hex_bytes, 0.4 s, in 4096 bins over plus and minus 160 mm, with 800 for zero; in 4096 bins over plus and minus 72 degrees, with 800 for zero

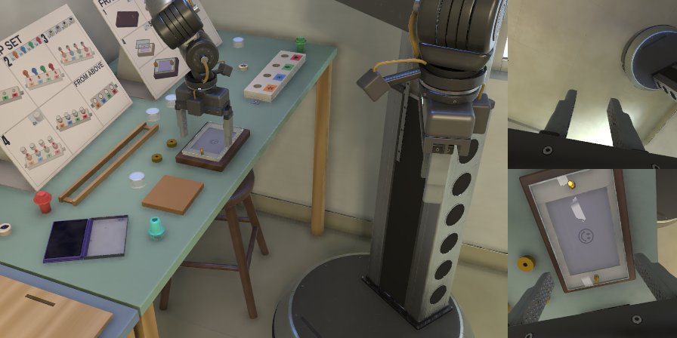R -128 723 1174, 0 100 0, 92 0 -38, 102. L 203 430 585, 0 100 0, 18 0 98, 40. Base. Camera 781, -1 57 82, 100 3 0

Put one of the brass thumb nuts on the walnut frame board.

8058027D280080080012E800800800800800800A32800800800
